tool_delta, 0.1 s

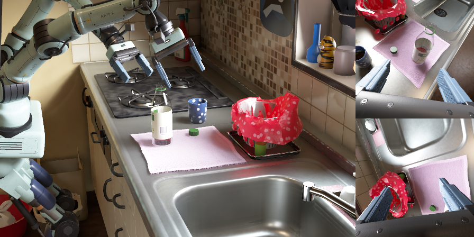R 11 421 1514, 44 90 -7, -90 43 -13, 94. L -143 499 1809, 55 64 -53, -69 0 -72, 94. Camera 706, -1 34 94, 100 2 0

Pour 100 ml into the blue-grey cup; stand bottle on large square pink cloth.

done
